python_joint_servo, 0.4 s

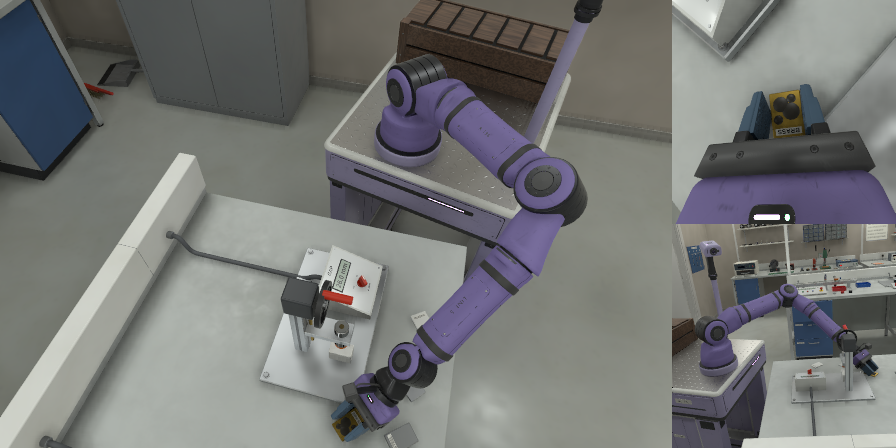R joints 123 -79 126 90 6 4 -108, 971 119 23, 70 -40 -60, -49 -87 1, 39. Camera 1185 212 1002, -53 -29 -80, -47 88 0
arm.servo_j([2.147, -1.370, 2.205, 1.570, 0.104, 0.074, -1.881])
arm.gripper.move(0.039)

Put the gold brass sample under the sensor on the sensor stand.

arm.servo_j([2.118, -1.306, 2.184, 1.590, 0.085, 0.142, -1.881])
arm.gripper.move(0.029)
